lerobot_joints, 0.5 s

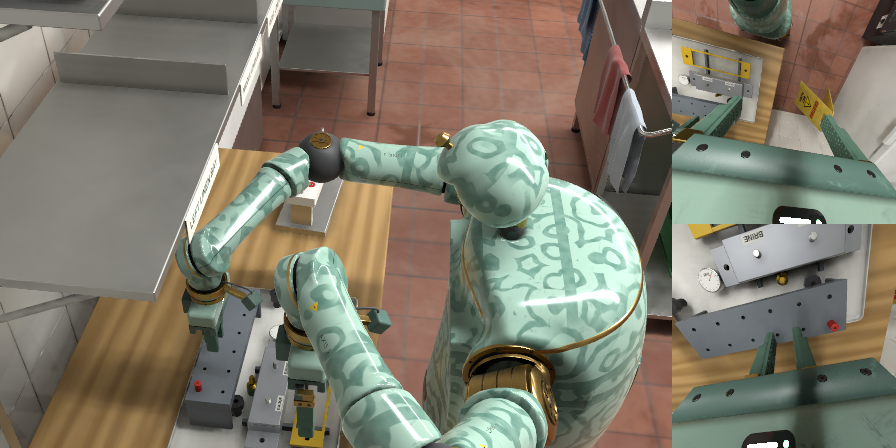R joints 100 8 -101 70 127 -98 92, 535 -25 134, -1 -1 -100, 2 100 -1, 24. L joints 158 53 -120 126 165 -108 98, 323 230 352, 0 1 -100, 0 100 1, 110. Torso joints 352. Base. Camera 233 870 1221, 7 -75 -66, -99 -11 2
{"right_j1.pos": 99.6, "right_j2.pos": 8.3, "right_j3.pos": -101.3, "right_j4.pos": 70.0, "right_j5.pos": 126.9, "right_j6.pos": -97.8, "right_j7.pos": 91.8, "right_grip.pos": 22, "left_j1.pos": 157.7, "left_j2.pos": 53.0, "left_j3.pos": -120.3, "left_j4.pos": 126.2, "left_j5.pos": 164.5, "left_j6.pos": -108.4, "left_j7.pos": 97.9, "left_grip.pos": 100, "t1.pos": 351.6, "forward.pos": 0.0, "left.pos": 0.0, "turn_left.pos": 0.0}

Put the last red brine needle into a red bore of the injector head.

{"right_j1.pos": 95.5, "right_j2.pos": -8.6, "right_j3.pos": -99.5, "right_j4.pos": 46.6, "right_j5.pos": 126.4, "right_j6.pos": -99.2, "right_j7.pos": 85.4, "right_grip.pos": 22, "left_j1.pos": 157.7, "left_j2.pos": 53.0, "left_j3.pos": -120.3, "left_j4.pos": 126.2, "left_j5.pos": 164.5, "left_j6.pos": -108.4, "left_j7.pos": 97.9, "left_grip.pos": 100, "t1.pos": 351.6, "forward.pos": -0.1, "left.pos": -0.2, "turn_left.pos": 0.0}
